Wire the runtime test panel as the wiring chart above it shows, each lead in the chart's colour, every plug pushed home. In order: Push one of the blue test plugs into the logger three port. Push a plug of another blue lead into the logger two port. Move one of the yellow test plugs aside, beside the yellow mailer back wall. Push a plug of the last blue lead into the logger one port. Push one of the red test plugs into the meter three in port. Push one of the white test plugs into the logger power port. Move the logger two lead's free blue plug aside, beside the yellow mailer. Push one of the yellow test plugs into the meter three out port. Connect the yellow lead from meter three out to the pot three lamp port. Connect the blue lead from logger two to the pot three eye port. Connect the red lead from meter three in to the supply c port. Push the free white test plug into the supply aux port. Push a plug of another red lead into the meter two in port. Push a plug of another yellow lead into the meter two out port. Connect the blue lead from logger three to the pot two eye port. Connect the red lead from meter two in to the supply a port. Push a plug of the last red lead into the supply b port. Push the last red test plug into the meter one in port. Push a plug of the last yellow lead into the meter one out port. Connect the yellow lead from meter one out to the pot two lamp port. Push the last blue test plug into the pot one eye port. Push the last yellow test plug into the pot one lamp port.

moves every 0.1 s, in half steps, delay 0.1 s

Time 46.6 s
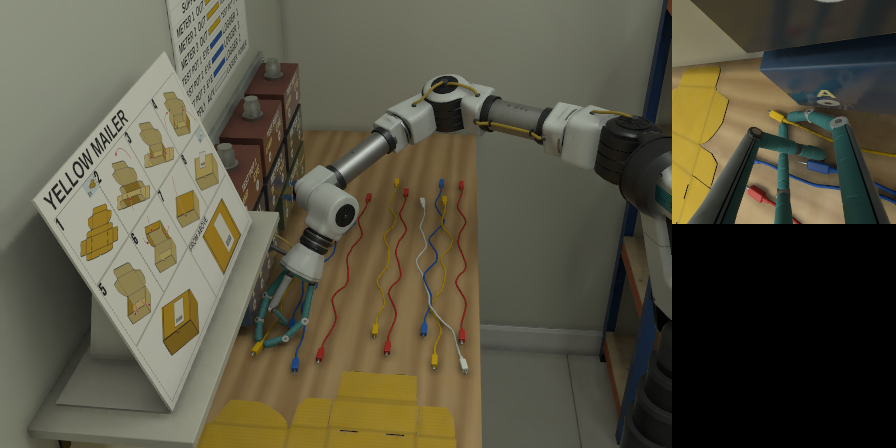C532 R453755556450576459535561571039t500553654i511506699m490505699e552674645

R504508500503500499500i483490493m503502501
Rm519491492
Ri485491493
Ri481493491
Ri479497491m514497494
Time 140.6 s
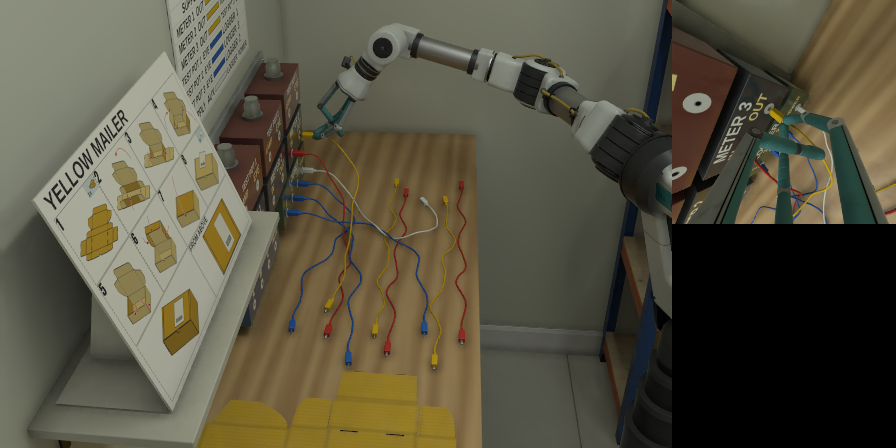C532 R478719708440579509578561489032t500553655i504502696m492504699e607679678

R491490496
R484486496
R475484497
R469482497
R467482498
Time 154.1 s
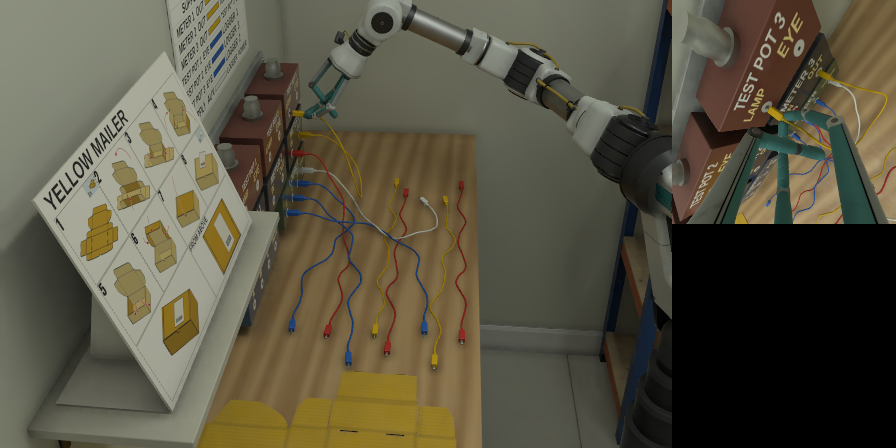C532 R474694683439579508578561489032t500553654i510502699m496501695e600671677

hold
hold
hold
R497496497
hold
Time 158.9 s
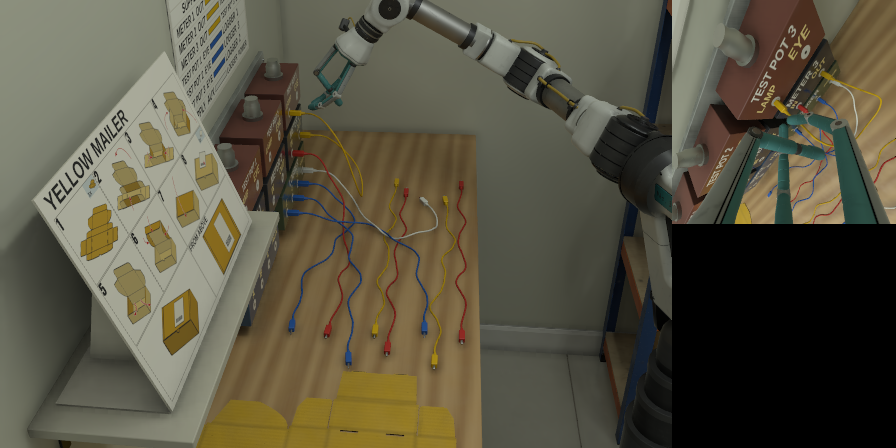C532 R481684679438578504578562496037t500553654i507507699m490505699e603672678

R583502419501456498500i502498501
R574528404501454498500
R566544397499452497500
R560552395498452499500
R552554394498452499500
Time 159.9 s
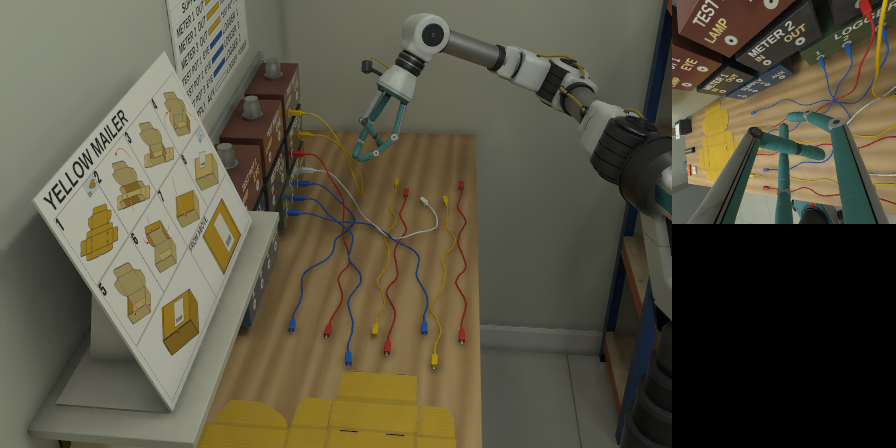C532 R503702635450579465564561546037t500553654i509506700m491505700e619679680

R489564386498452499500
R484564386498452499500
R482564386500452500500
R482564386500452500500
R484564386499454502500
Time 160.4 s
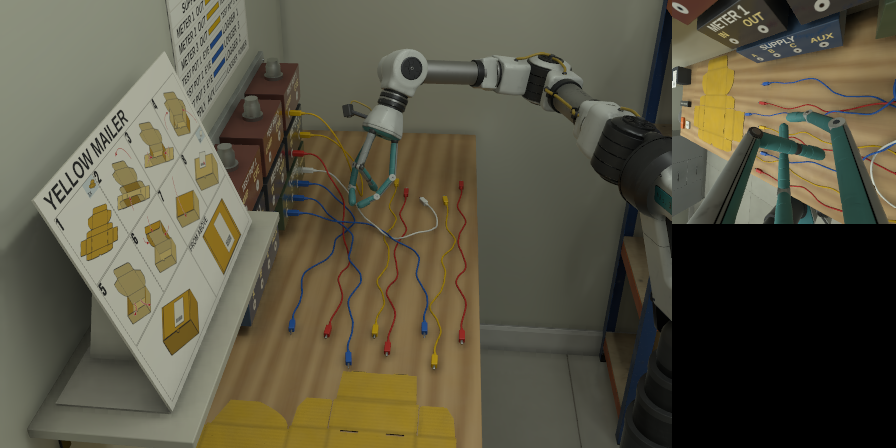C532 R500718608468579448542561567037t500553654i509506700m491505700e607676678

R485564385497454501500
R485564385497454501500e410482471
R485564385500454500500
R486564383500452500500
R488566383500454500500e391480449
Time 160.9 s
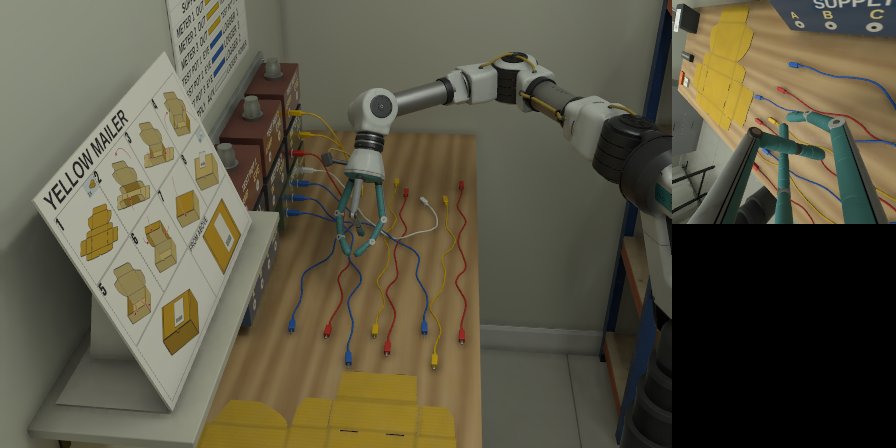C532 R498730585485579441520561576037t500553654i509506700m491505700e587672672

R488562388499458502500e399476445
R488552399499464502500
R494540422499474502500
R498524450499484502500
R501512475
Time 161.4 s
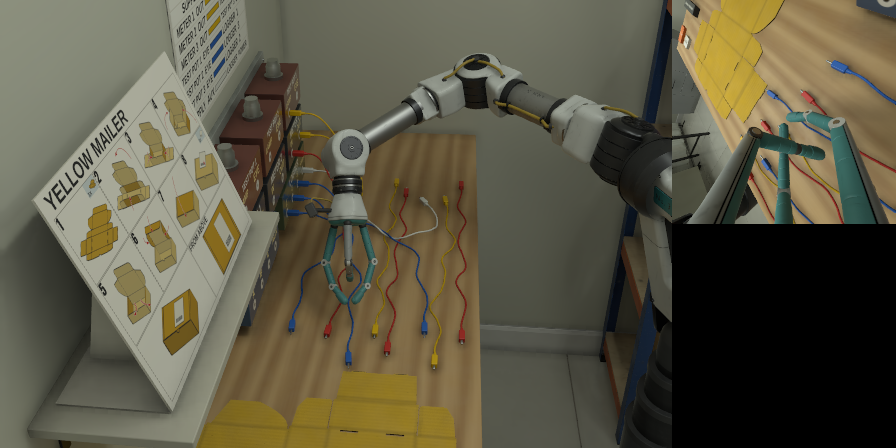C532 R496742566501579438501562579037t500553654i509506700m491505700e569669661

hold
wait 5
R503498499
R502498501
hold
hold
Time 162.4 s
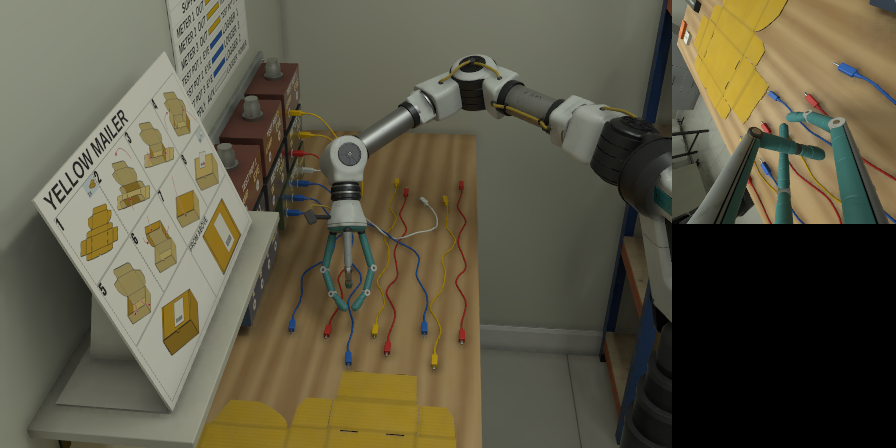C532 R496742565500579438500562579037t500553654i509506700m491505700e568669661

hold
R500516466
R499536435
R497552409
R495556408502500501500
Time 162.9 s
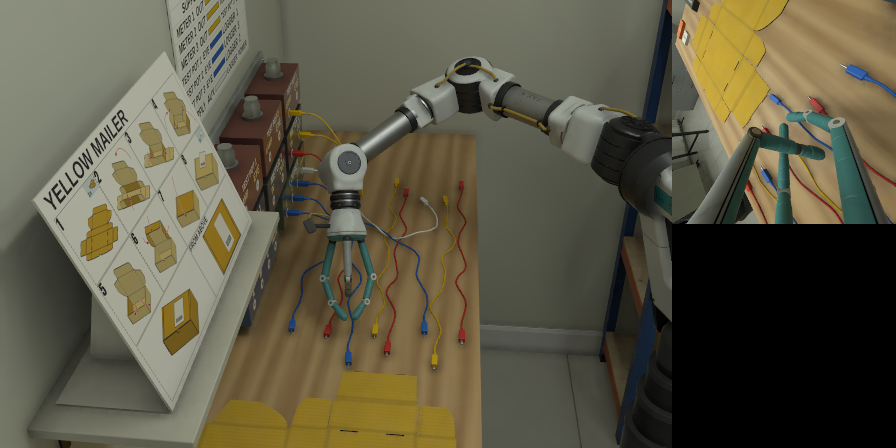C532 R496747557501579438500562579037t500553654i509506700m491505700e563670657

R497552430
R501548460
R502534484
hold
R503508497m499502501
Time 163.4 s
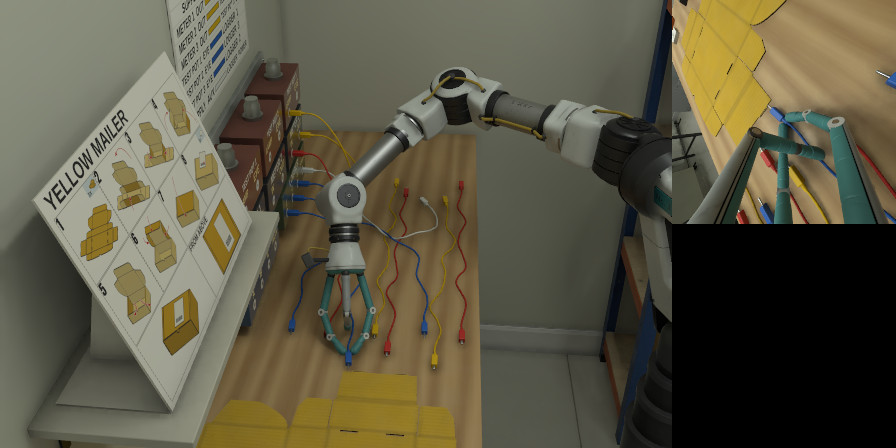C532 R495756548500579439499561579035t500553654i509503699m491503699e558673651

Ri502505501m499506501
Ri503508502m498509502
Ri504511503m498512502
R503506499i505513504m498514503
Ri506514504m497515503
Ri482495492m519495492
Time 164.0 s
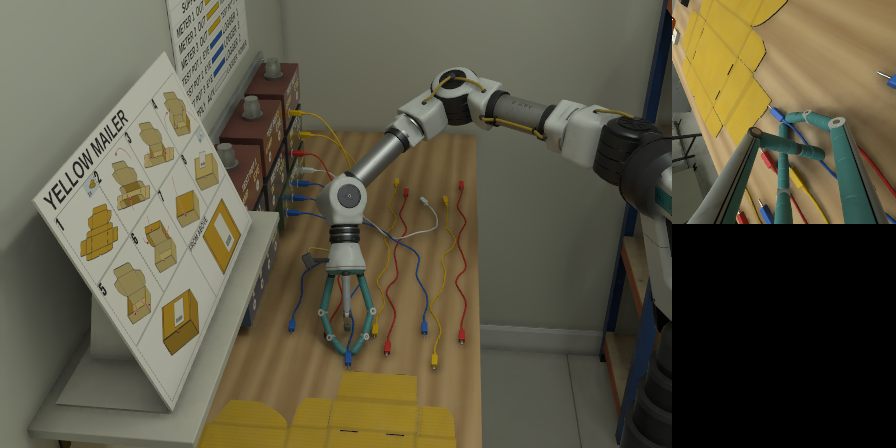C532 R495756548500579438499562579036t500553654i508505699m491505699e557673651

Ri482493492m520494492
hold
Ri485500496m515500496
Ri485502496m515503496
hold
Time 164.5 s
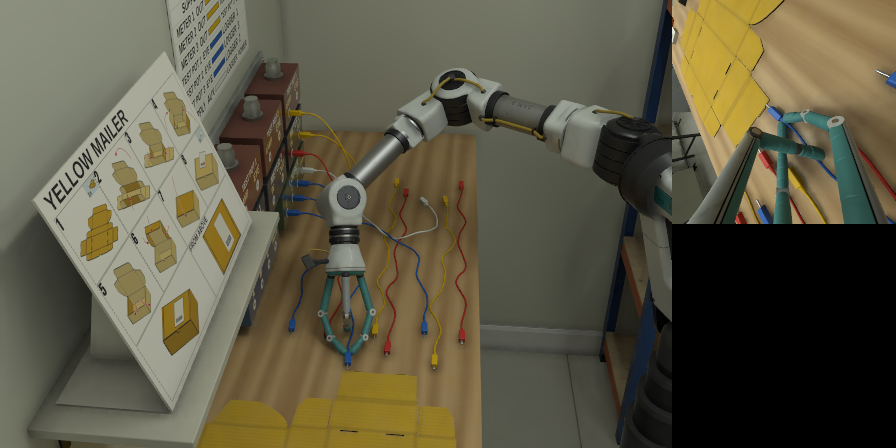C532 R495757548500579438500562579032t500553654i507501697m493501697e557673651

hold
hold
Ri486502496m514502496
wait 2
R505480498e502490501
R504454500e507480505
R506420513500510500500e525468523
R508400533500520500500
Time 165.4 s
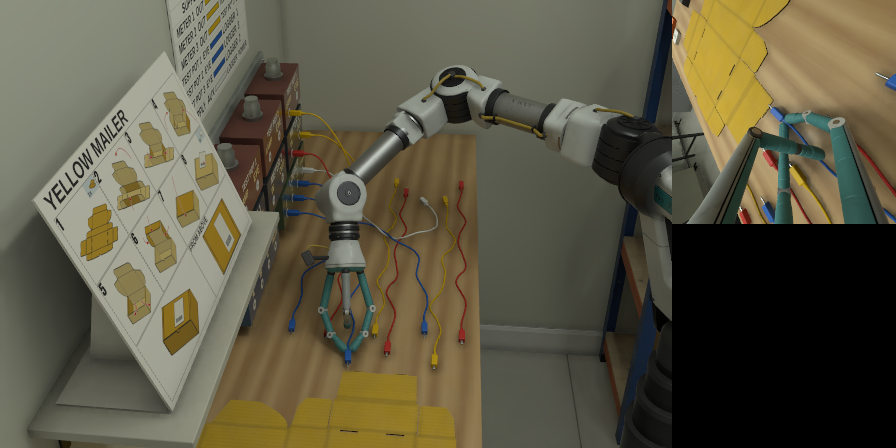C532 R495751548500579439500561579033t500553654i507504698m493504698e559670652

R512402567500530500500
R517414595500534500500
R518430614500536500500
R520440624501536498500
R520448626501538498500
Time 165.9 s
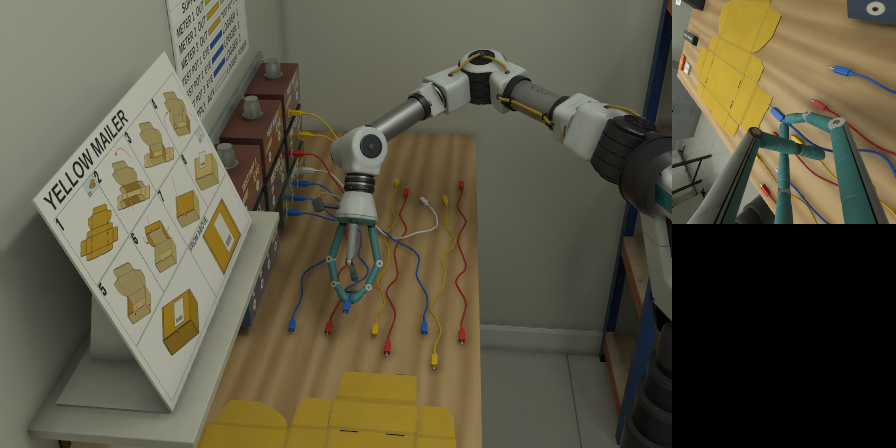C532 R497734568485579440519562576033t500553654i507504698m493504698e577668667

R520450626501538498500
R520450626500538500500
R520450626500536500500
R521450626502536501500
R523450627503538499500e591546520
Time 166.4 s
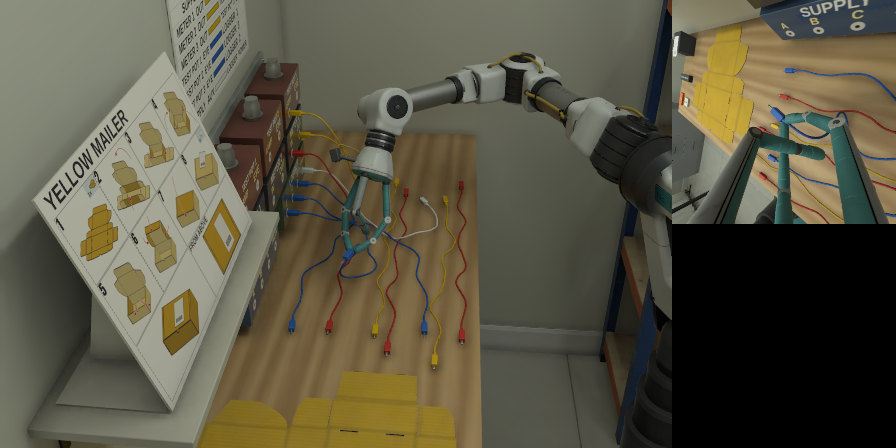C532 R499724595469578446539562568033t500553654i507504698m493504698e600675677

R524450625503538499500
R525450623501538498500
R525452623501538498500
R524450625500538500500
R524450625502538501500
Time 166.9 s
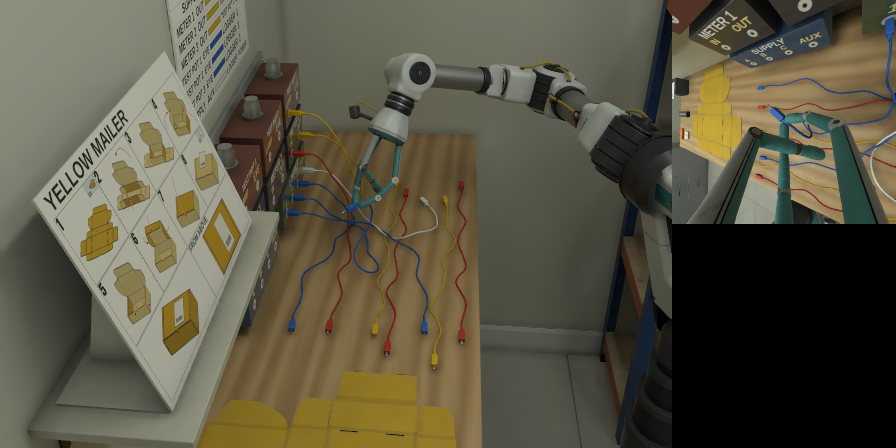C532 R503714623456579457557562554033t500553654i507504698m493504698e616684679

R522450625502538501500e545524500
R520450624503538499500e537522499
R518450623501538498500e524518499
R514450624501538498500
R508450623500538500500
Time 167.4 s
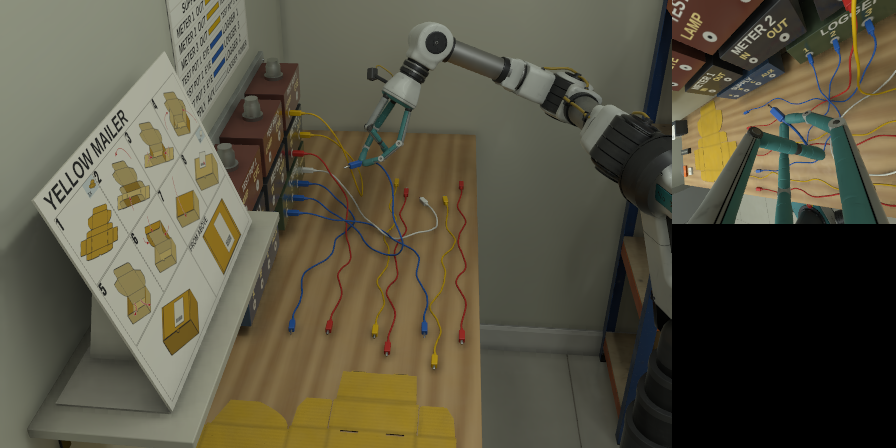C532 R506704651446579471570562537033t500553654i507504698m493504698e624688679

R499450624502538501500
R492450624502538501500e487488501
R488450624502538501500e476484501
R482452624502538501500e470482501
R480452623502540501500e465474501
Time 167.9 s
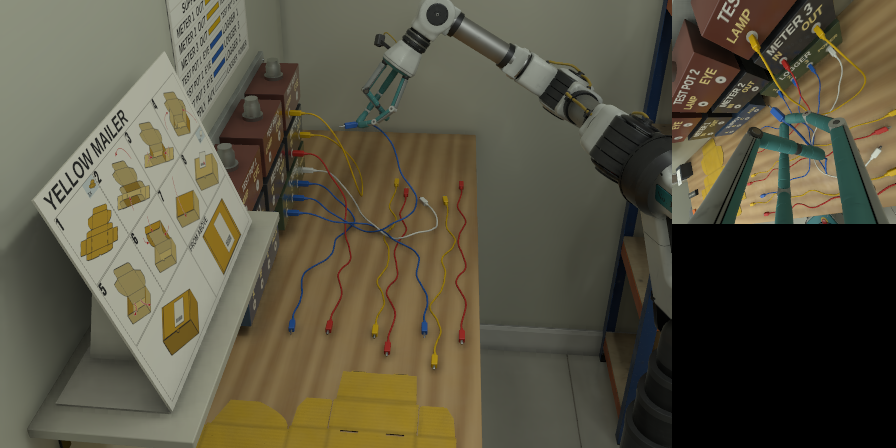C532 R503694679440579486577562517033t500553654i507504698m493504698e622685680

R476454622502540501500e459466501
R465460617503540499500e449466497
R451472610503538499500
R434492582502534501500
R425512548502528501500
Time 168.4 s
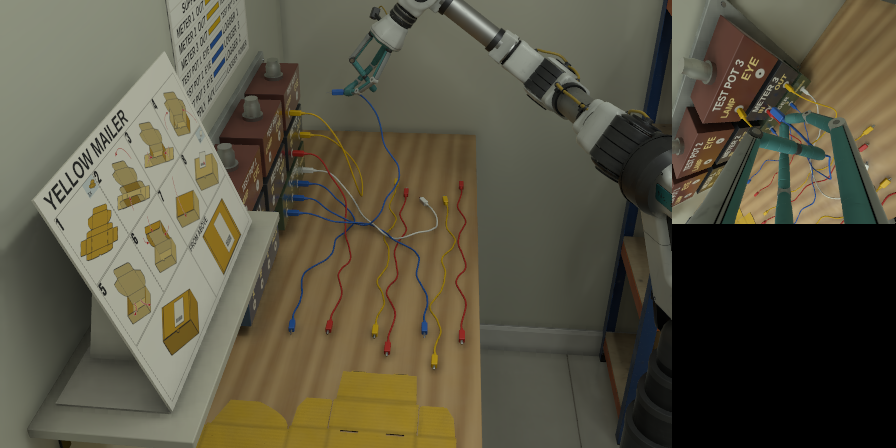C532 R495687704439579503579561495033t500553654i507504698m493504698e611677679

R441516520
R466510506504510501500
R489502502
hold
hold
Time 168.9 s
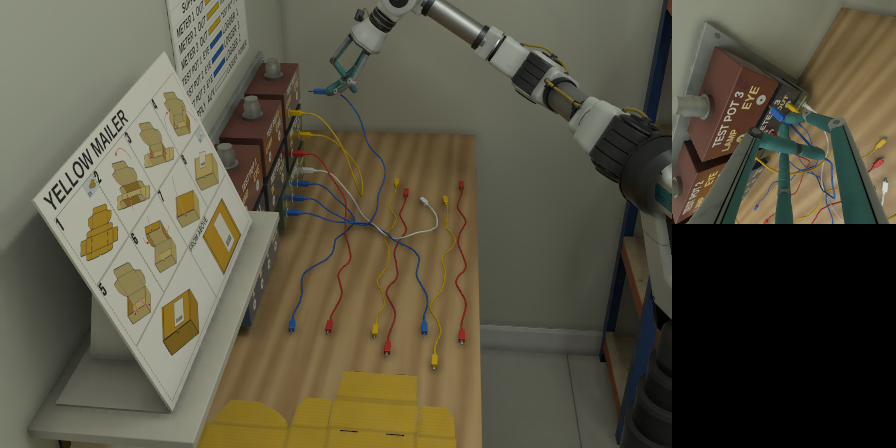C532 R486690708439579509578561489033t500553654i507504698m493504698e607675678

hold
hold
hold
hold
R502496494
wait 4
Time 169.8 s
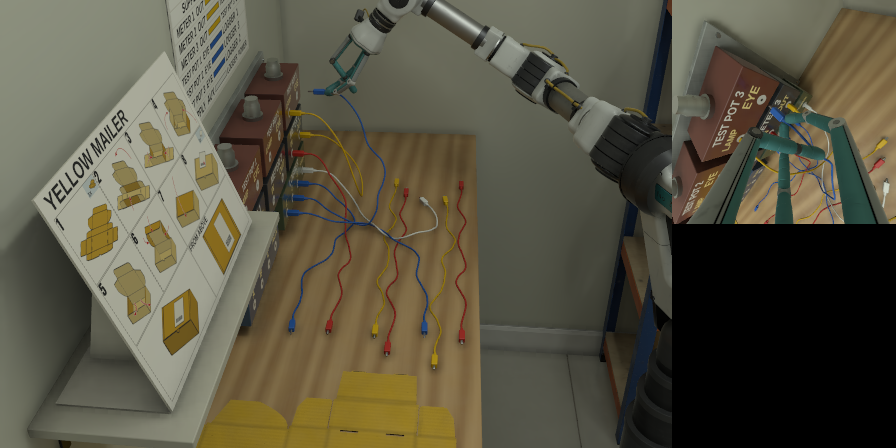C532 R486690707439579509578562490033t500553654i507504698m493504698e607675678

R484502496498500499500
R469508497497500501500
R464510494
R472510495
R482506497
R484504496
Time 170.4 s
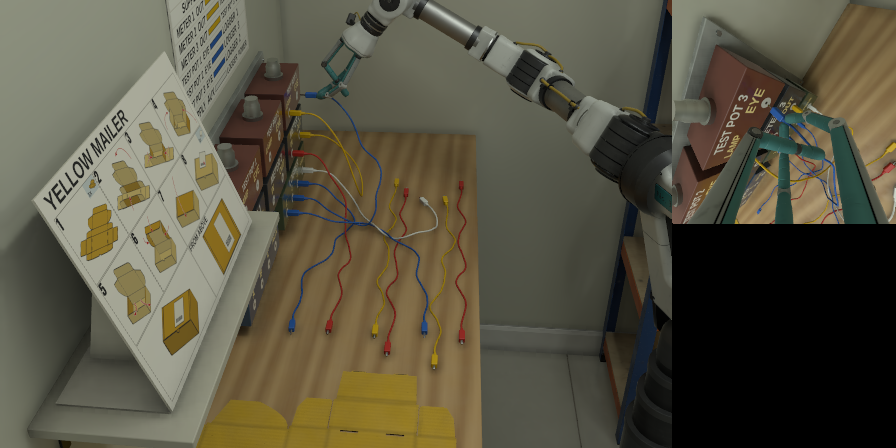C532 R480692707439579508578562489033t500553654i507504698m493504698e603673677

R484498498
R487492501
R489486502
R490486503
hold
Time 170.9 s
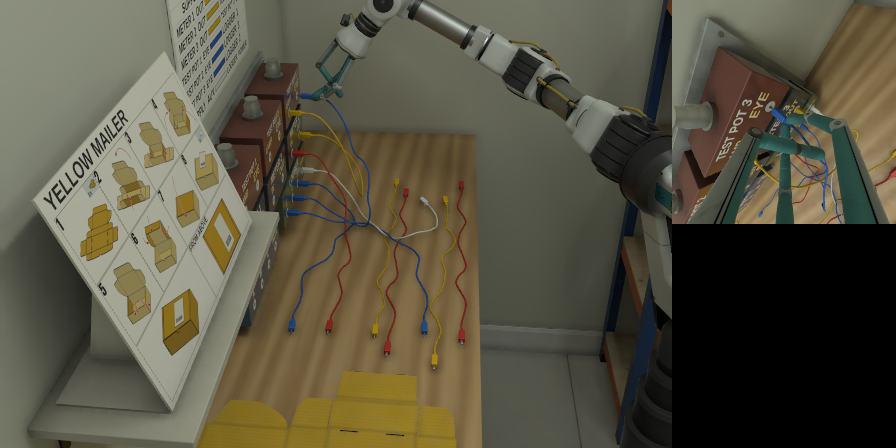C532 R477692707439579508578561489037t500553654i507508698m493508698e600671677

hold
hold
hold
hold
hold
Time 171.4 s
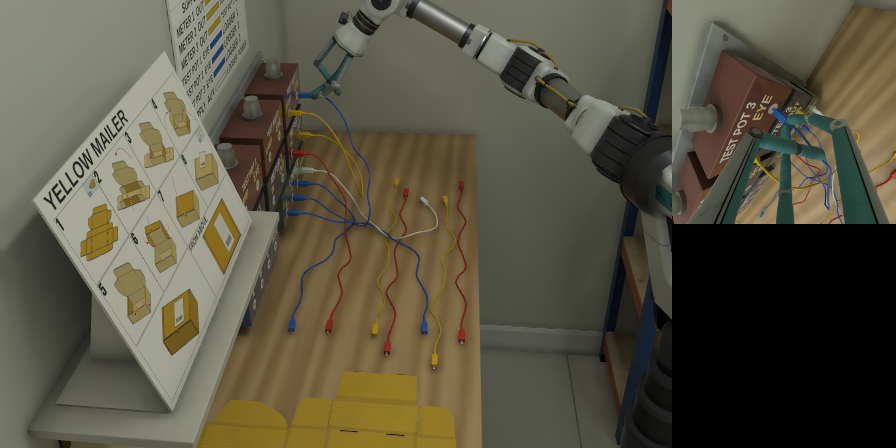C532 R477691708439579508578561489036t500553654i507508698m493508698e599671676

R492494499
R485490500
R476488501
R470486501
R467486502
R468486500
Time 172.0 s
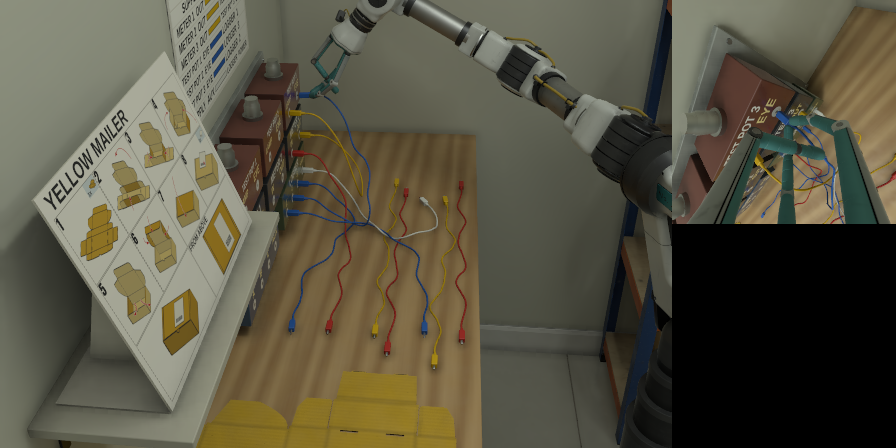C532 R475690708440579508578561488044t500553654i506514698m493515699e595668675

R472492500
R481498499
R500510496
R516518493
R518518492
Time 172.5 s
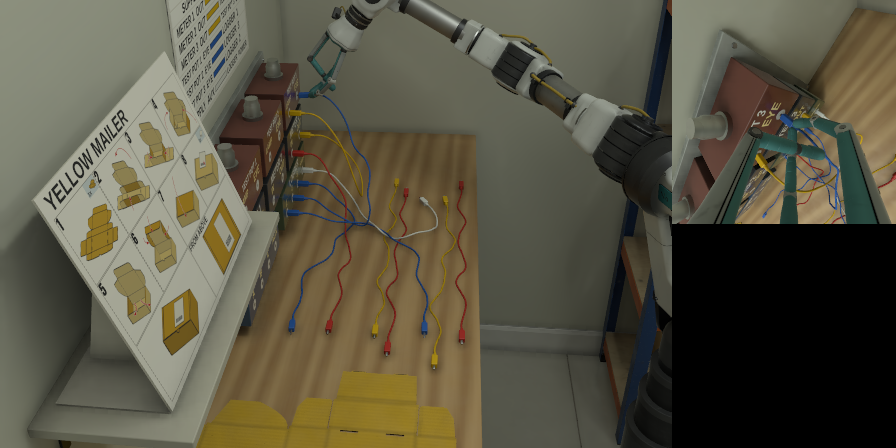C532 R474690708440580508579561488045t500553654i507515698m493515699e595669675

Ri486491495m514490495
Ri486497496m513497496
hold
hold
R501498498
